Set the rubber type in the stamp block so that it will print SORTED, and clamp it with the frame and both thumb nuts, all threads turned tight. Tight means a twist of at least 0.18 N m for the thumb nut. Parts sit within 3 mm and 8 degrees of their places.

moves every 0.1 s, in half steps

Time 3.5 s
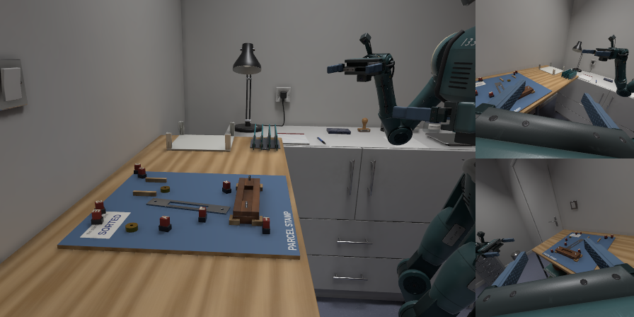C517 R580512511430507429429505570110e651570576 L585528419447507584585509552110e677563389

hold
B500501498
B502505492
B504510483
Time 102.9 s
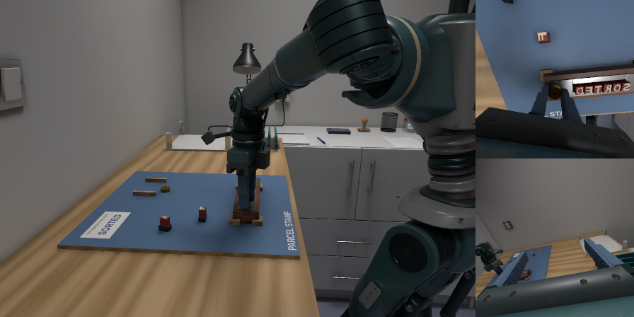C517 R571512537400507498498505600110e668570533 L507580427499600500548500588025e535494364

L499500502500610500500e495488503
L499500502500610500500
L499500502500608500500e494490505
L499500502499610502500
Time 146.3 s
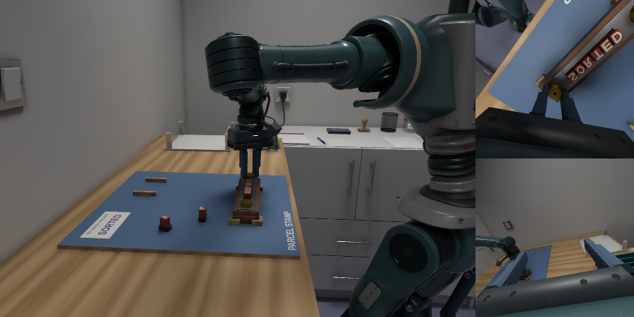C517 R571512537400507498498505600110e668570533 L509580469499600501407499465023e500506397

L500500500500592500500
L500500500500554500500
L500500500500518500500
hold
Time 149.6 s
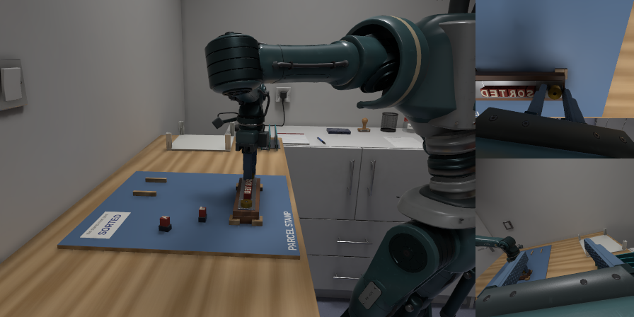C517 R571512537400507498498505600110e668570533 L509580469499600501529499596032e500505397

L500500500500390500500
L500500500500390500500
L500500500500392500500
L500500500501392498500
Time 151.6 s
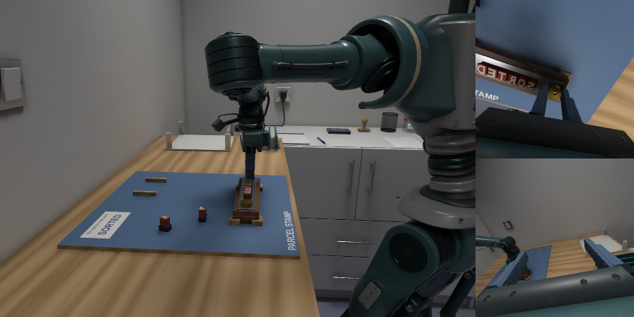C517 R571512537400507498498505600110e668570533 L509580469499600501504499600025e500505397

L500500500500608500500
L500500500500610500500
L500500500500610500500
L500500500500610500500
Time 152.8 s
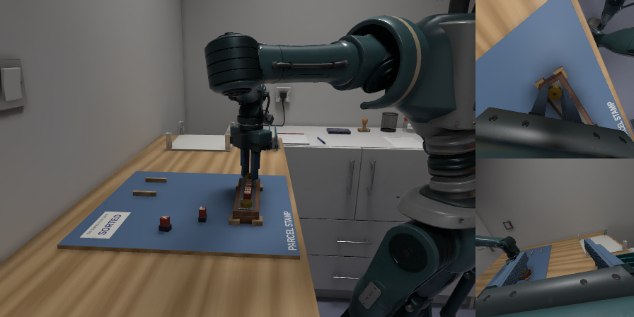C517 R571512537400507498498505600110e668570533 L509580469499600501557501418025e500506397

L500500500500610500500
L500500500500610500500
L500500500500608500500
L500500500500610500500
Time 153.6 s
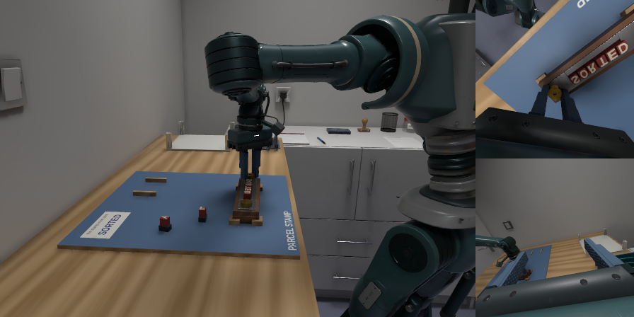C517 R571512537400507498498505600110e668570533 L509580469499600501413500451025e500505397

L500500500500602500500
L500500500500562500500
L500500500500522500500
hold
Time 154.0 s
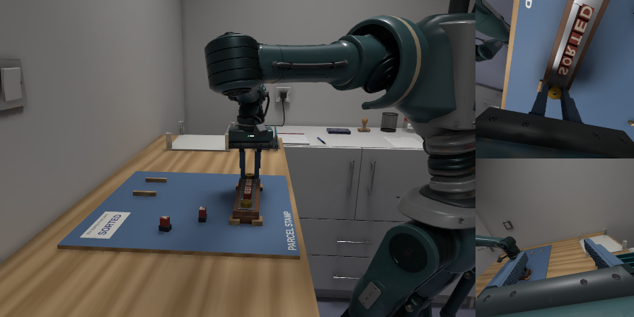C517 R571512537400507498498505600110e668570533 L509580469499600500400499498025e500505397

hold
L500500500500500500510
L500500500500500500507
hold
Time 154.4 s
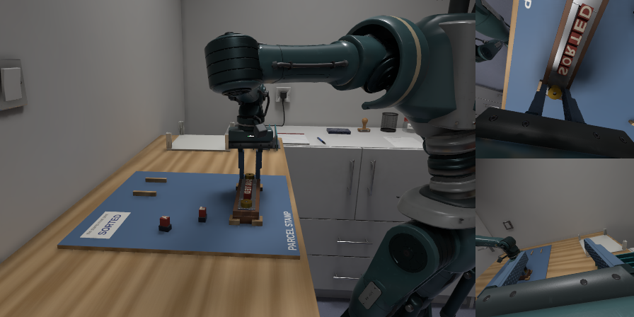C517 R571512537400507498498505600110e668570533 L509580469499600500400499498031e500505397

hold
L500500500500492500500
L500500500500454500500
L500500500500412500500
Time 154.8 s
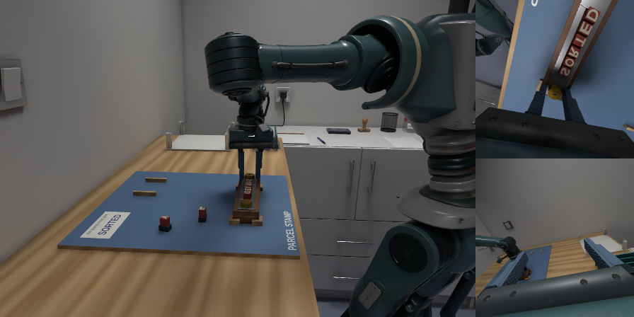C517 R571512537400507498498505600110e668570533 L509580469499600500402499483032e500505397

L500500500500396500500
L500500500500392500500
L500500500500392500500
L500500500500390500500
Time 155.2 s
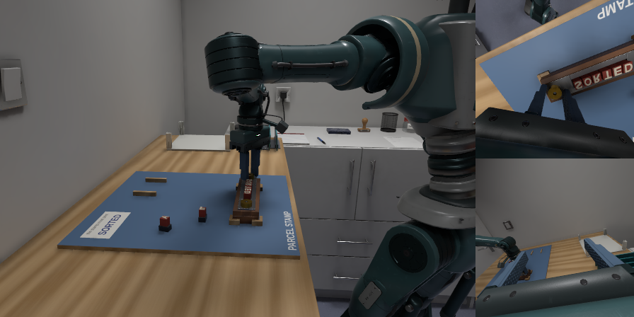C517 R571512537400507498498505600110e668570533 L509580470499600501445500417032e500505397

L500500500500390500500
L500500500500392500500
L500500500500390500500
L500500500500392500500
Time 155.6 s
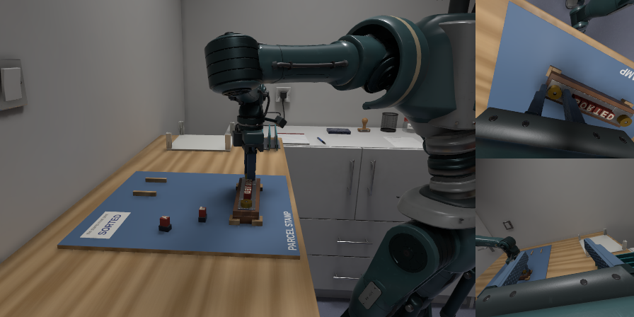C517 R571512537400507498498505600110e668570533 L509580469499600500525501403032e500505397

L500500500500390500500
L500500500502392501500
L500500500502392501500
L500500500500390500500
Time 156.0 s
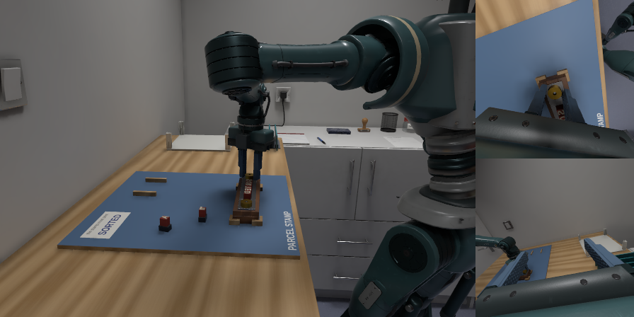C517 R571512537400507498498505600110e668570533 L509580469499600501588502453032e500505397

L500500500501392498500
L500500500501392498500
L500500500500390500500
L500502500500392500500
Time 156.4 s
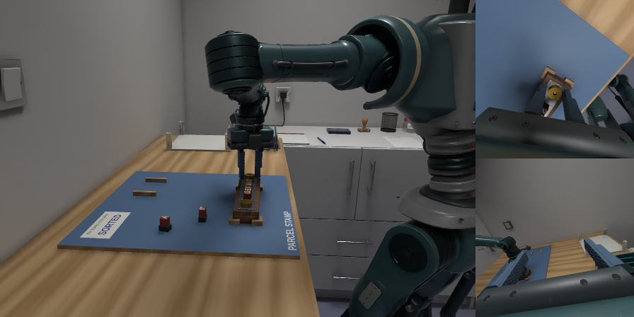C517 R571512537400507498498505600110e668570533 L509580469499600501594501534032e500505397

L500500500500392500500
L500500500500390500500
L500500500500390500500
L500500500500392500500
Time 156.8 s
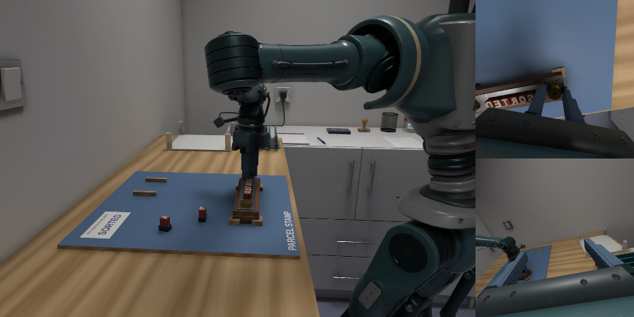C517 R571512537400507498498505600110e668570533 L509580469499600501538500593032e500505397

L500500500501392498500
L500500500501392498500
L500500500500390500500
L500500500500392500500
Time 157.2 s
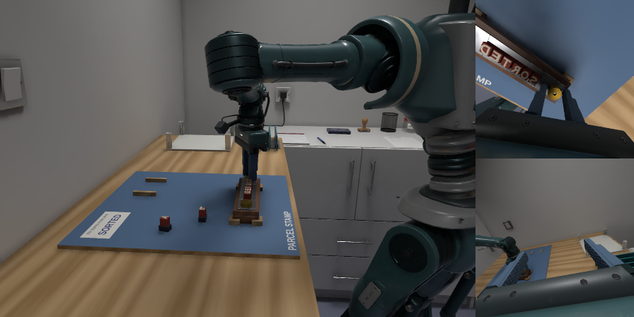C517 R571512537400507498498505600110e668570533 L509580469499600501467499594032e500505397

L500500500500392500500
L500500500500398500500
L500500500500436500500
hold
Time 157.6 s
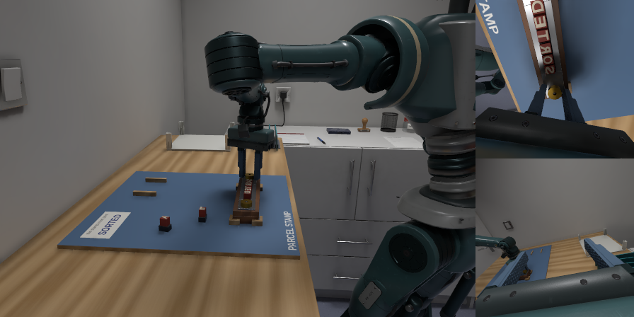C517 R571512537400507498498505600110e668570533 L509580469498600501410498543032e500505397

hold
L500500500500500500489
hold
hold
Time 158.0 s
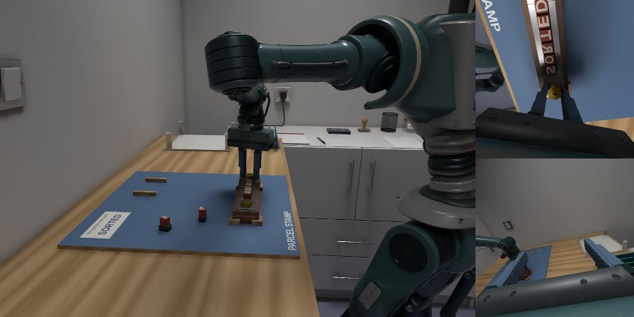C517 R571512537400507498498505600110e668570533 L509580469498600501409498542027e500505397

hold
L500500500500508500500
L500500500500546500500
L500500500500588500500
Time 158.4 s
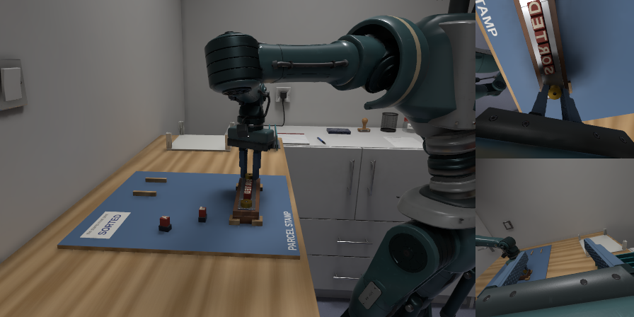C517 R571512537400507498498505600110e668570533 L509580469499600501417498555024e500505397

L500500500500606500500
L500500500500608500500
L500500500500610500500
L500500500500610500500
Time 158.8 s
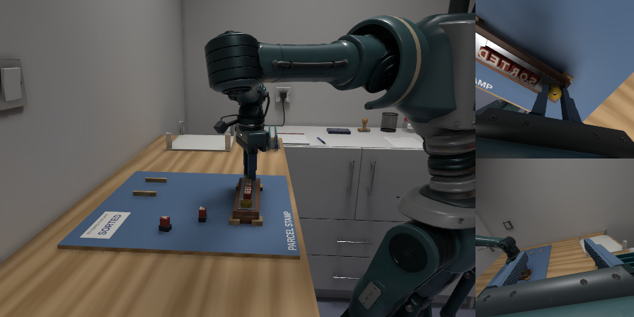C517 R571512537400507498498505600110e668570533 L509580469499600501483499599024e500505397

L500500500499610502500
L500500500499610502500
L500500500500608500500
L500500500500608500500
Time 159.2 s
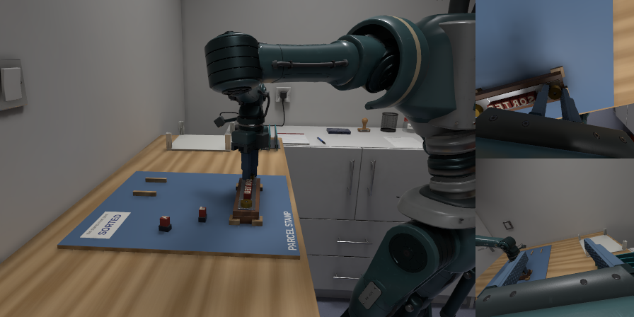C517 R571512537400507498498505600110e668570533 L509580469499600501561500579024e500505397

L500500500500610500500
L500500500500608500500
L500500500499608502500
L500500500499610502500
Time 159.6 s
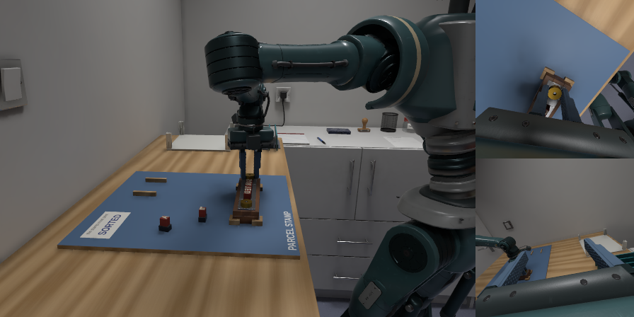C517 R571512537400507498498505600110e668570533 L509580469499600501600501508024e500505397

L500500500500610500500
L500500500500608500500
L500500500500608500500
L500500500500610500500
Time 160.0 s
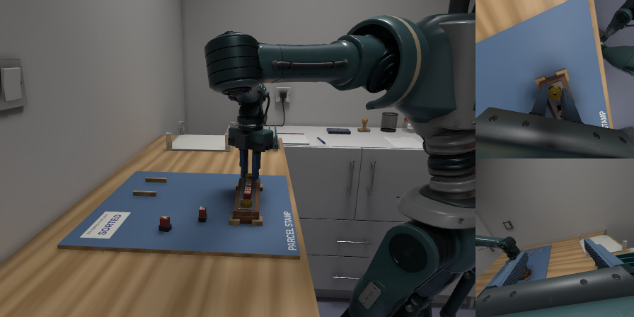C517 R571512537400507498498505600110e668570533 L509580469499600501573501432024e500505397

L500500500500610500500
L500500500500610500500
L500500500500608500500
L500500500500610500500
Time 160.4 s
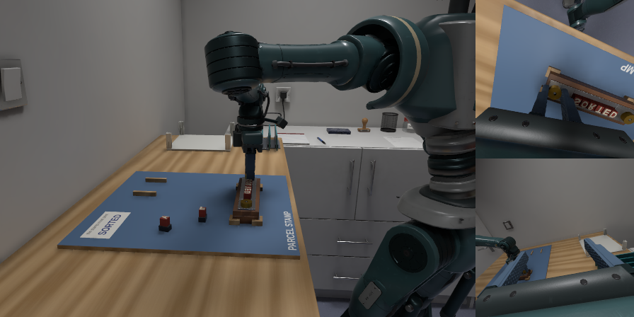C517 R571512537400507498498505600110e668570533 L509580469499600501508501400024e500505397

L500500500499608502500
L500500500499608502500
L500500500500610500500
L500500500500610500500
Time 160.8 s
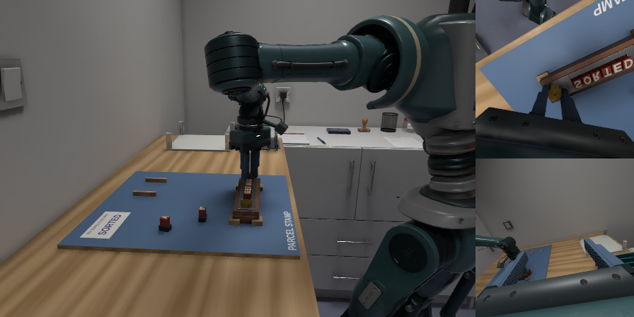C517 R571512537400507498498505600110e668570533 L509580469499600501424500435024e500505397

L500500500500608500500
L500500500500600500500
L500500500500564500500
L500500500500522500500
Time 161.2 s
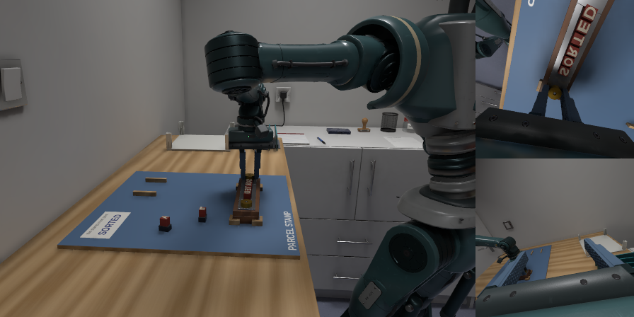C517 R571512537400507498498505600110e668570533 L509580469499600501400499496024e500505397

hold
hold
L500500500500500500510
L500500500500500500508
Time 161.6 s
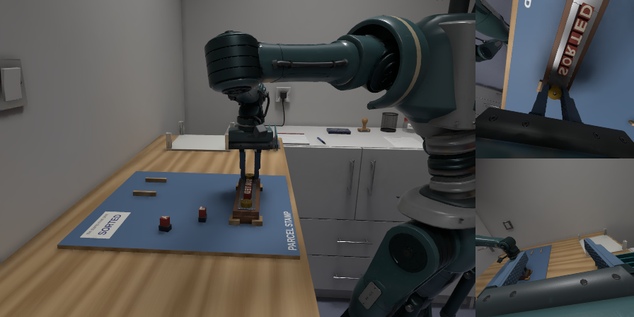C517 R571512537400507498498505600110e668570533 L509580469499600501400499498028e500505397

hold
hold
L500500500500476500500
L500500500500432500500
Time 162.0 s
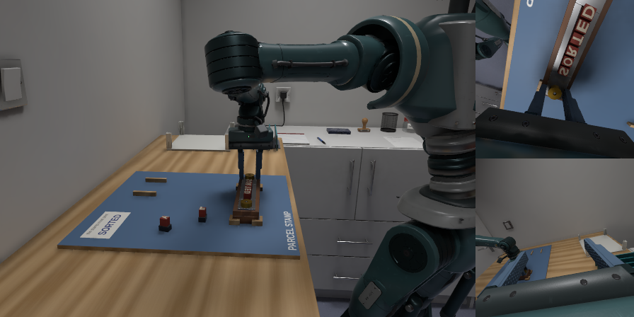C517 R571512537400507498498505600110e668570533 L509580469499600501400499490032e500505397

L500500500500402500500
L500500500500390500500
L500500500500392500500
L500500500500392500500
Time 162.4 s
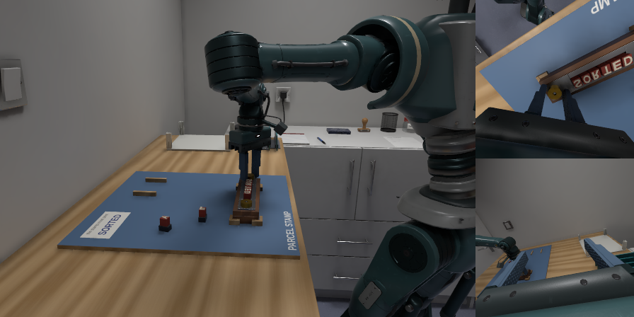C517 R571512537400507498498505600110e668570533 L509580469499600501437500423032e500505397

L500500500500392500500
L500500500500390500500
L500500500501392498500
L500500500501390498500
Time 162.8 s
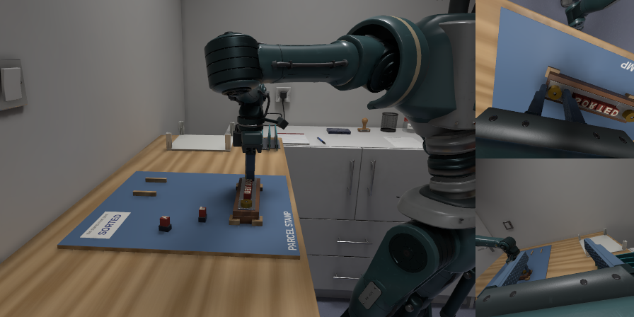C517 R571512537400507498498505600110e668570533 L509580469499600501515501401032e499505397

L500500500500392500500
L500500500500392500500
L500500500500390500500
L500500500500392500500
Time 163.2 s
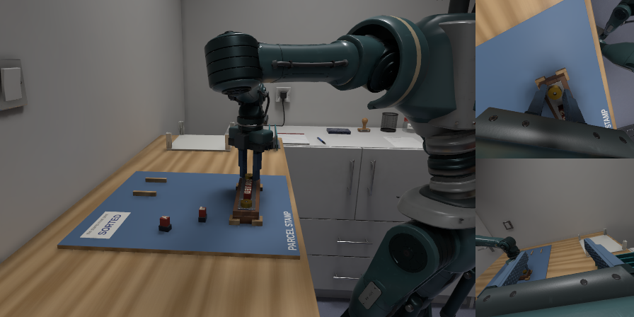C517 R571512537400507498498505600110e668570533 L509580469499600501583501445032e499505397

L500500500500392500500
L500500500500390500500
L500500500500390500500
L500500500500392500500
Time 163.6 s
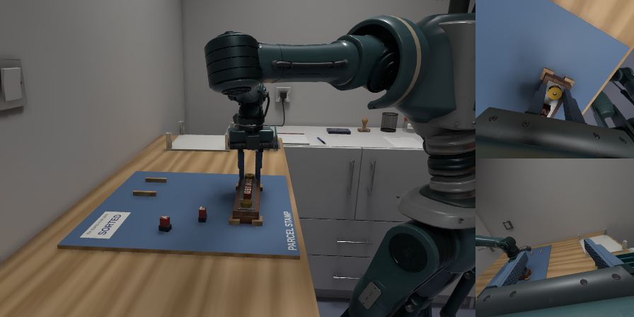C517 R571512537400507498498505600110e668570533 L509580469499600501597501524032e499505397

L500500500500392500500
L500500500500390500500
L500500500500392500500
L500500500500392500500
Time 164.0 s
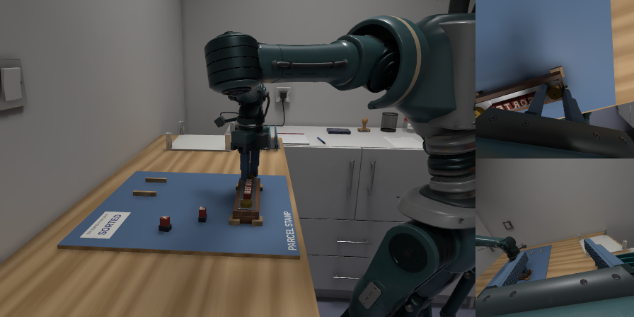C517 R571512537400507498498505600110e668570533 L509580469499600501548500588032e499505397

L500500500500392500500
L500500500500390500500
L500500500500392500500
L500500500500392500500
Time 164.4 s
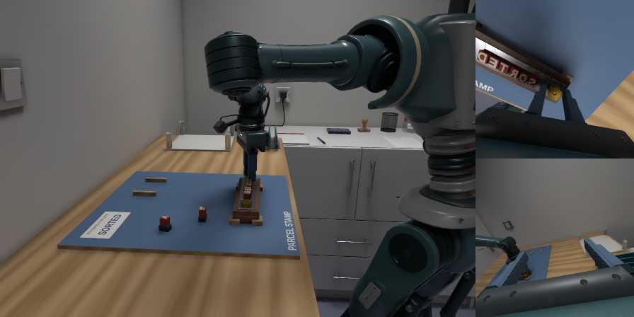C517 R571512537400507498498505600110e668570533 L509580469499600500467499595032e499505397

L500500500500390500500
L500500500500392500500
L500500500500418500500
L500500500500460500500
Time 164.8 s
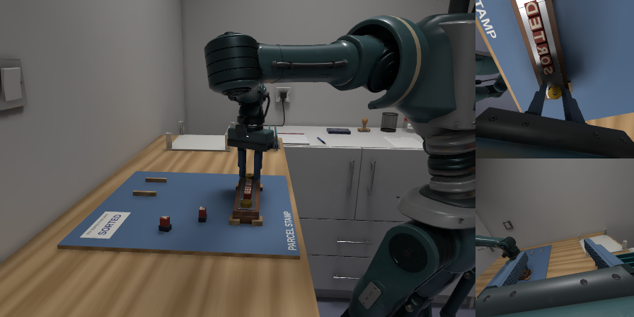C517 R571512537400507498498505600110e668570533 L509580469499600500411499546032e499505397

hold
hold
L500500500500500500489
hold
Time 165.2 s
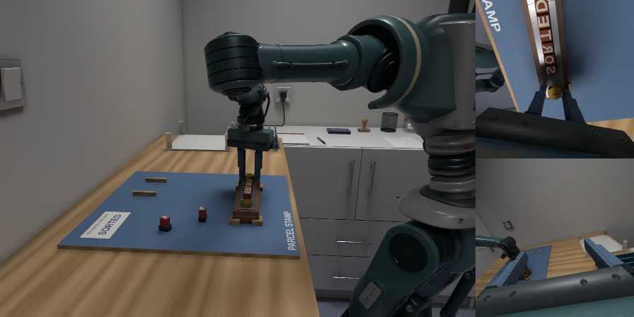C517 R571512537400507498498505600110e668570533 L509580469499600500409499542032e499505397

hold
hold
hold
L500500500500502500496
L500500500500526500500
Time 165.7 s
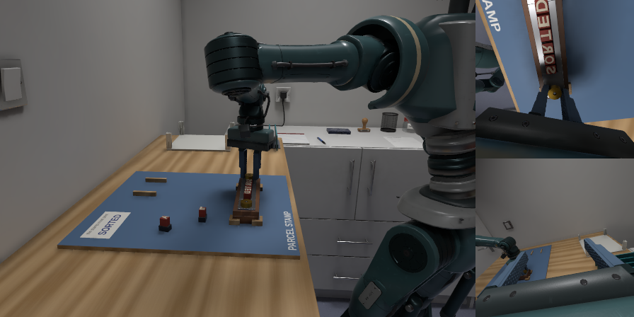C517 R571512537400507498498505600110e668570533 L509580469499600500409499542024e499505397

L500500500500568500500
L500500500500598500500
L500500500500608500500
L500500500500610500500
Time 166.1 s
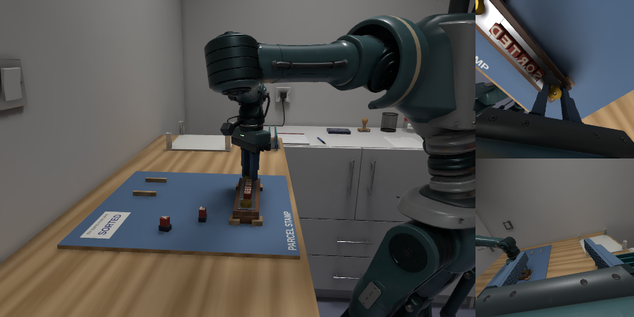C517 R571512537400507498498505600110e668570533 L509580469499600500454499589024e499505397

L500500500500608500500
L500500500500610500500
L500500500500608500500
L500500500500610500500
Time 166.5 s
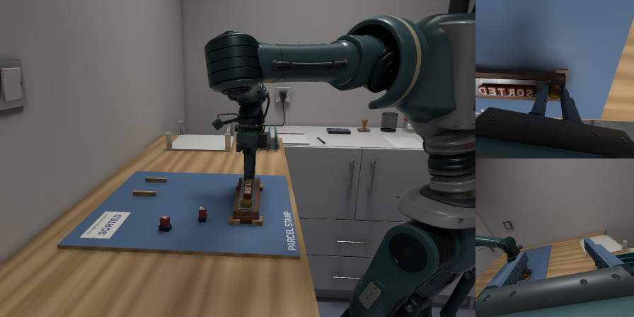C517 R571512537400507498498505600110e668570533 L509580469499600501524500597024e499505397

L500500500500610500500
L500500500500608500500
L500500500500608500500
L500500500500610500500
